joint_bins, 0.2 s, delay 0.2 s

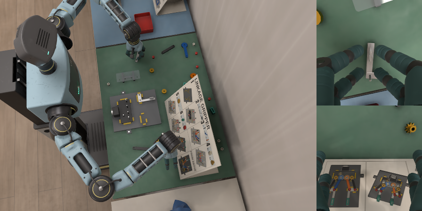R joints 71 68 -75 100 -97 89 120, 471 -352 111, 0 0 -100, 0 100 0, 112, tips 19 -66 131, 19 66 131, -19 66 131, -19 -66 131. L joints 90 62 -106 120 -98 76 -139, 401 229 70, 0 0 -100, -95 31 0, 14, tips 19 15 131, 19 -15 131, -19 -15 131, -19 15 131. Torso joints 705. Base. Camera 396 -600 1371, 5 36 -93, 98 -18 -2

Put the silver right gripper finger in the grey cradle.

128 128 128 128 128 128 128 255 128 128 128 128 128 128 128 128 128 128 128 128 123 126 126 125 123 123 129 32 128 128 128 128 128 128 128 128 128 128 128 128 128 128 128 128
